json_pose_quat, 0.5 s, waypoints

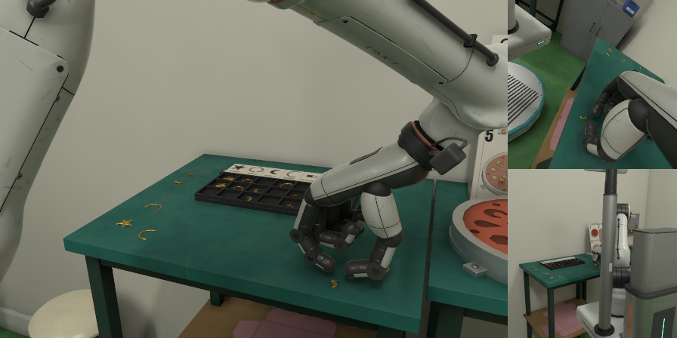R 500 -152 858, -7 1 -100, -6 100 1, 1, tips 24 50 154, 26 84 157, 9 62 105, -14 57 94, -30 56 84. Base. Camera 16 -345 1198, 78 53 -34, 56 -83 -2
{"arm": {"position": [0.500, -0.152, 0.858], "rotation": [0.034, 0.032, -0.999, -0.006], "gripper": 0.001, "thumb": [0.024, 0.050, 0.154], "index": [0.026, 0.084, 0.157], "middle": [0.009, 0.062, 0.105], "ring": [-0.014, 0.057, 0.094], "little": [-0.030, 0.056, 0.084]}, "base": [0.000, 0.000, 0.000]}

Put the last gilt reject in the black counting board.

{"arm": {"position": [0.488, -0.149, 0.848], "rotation": [0.035, 0.019, -0.999, -0.002], "middle": [0.009, 0.062, 0.106], "ring": [-0.014, 0.057, 0.093]}}
